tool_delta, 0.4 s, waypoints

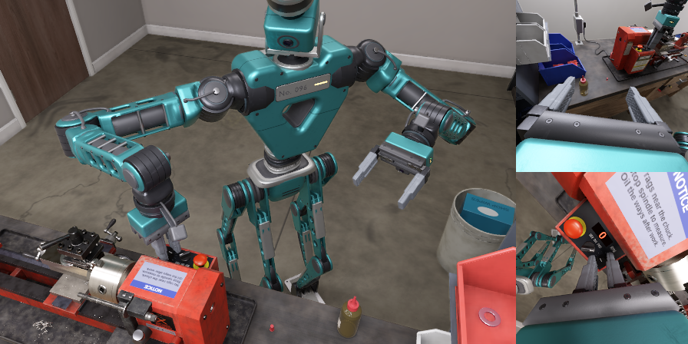R -186 629 494, 0 100 0, -70 0 -71, 20. L 239 568 593, -64 39 -66, -71 5 71, 94. Camera 826, -1 66 75, 100 2 0

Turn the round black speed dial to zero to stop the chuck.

R500500501500500441492 L466486542511505494490
